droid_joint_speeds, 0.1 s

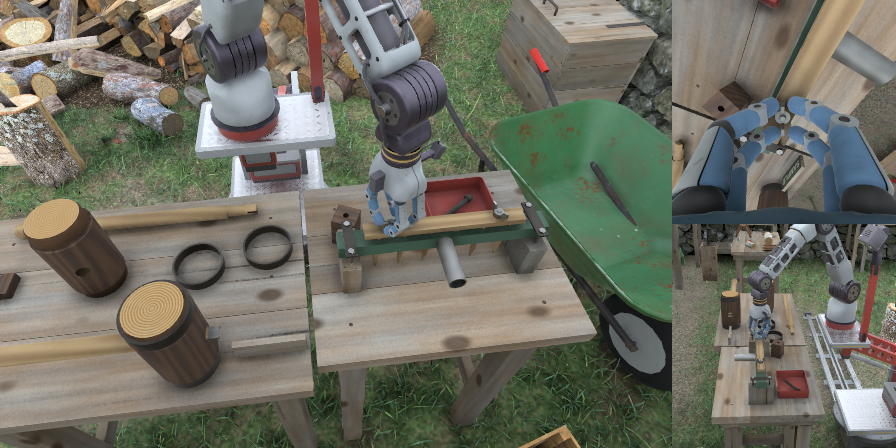R joints -32 26 105 -1 49 5, 732 284 163, 0 -1 -100, 89 46 0, 8, tips 18 -12 147, 18 12 147, -18 12 147, -18 -13 147. Torso joints 411. Base. Camera 1194 147 739, -63 5 -78, 11 99 -3

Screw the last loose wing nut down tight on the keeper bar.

[0.00, 0.00, 0.00, 0.00, 0.00, 0.00, 1.00, 0.000, 0.025, 0.000, 0.000, -0.017, 0.002, 0.000, -0.023, 0.001, 0.000, 0.021, 0.000, 0.000, 0.000, 0.000, 0.00]
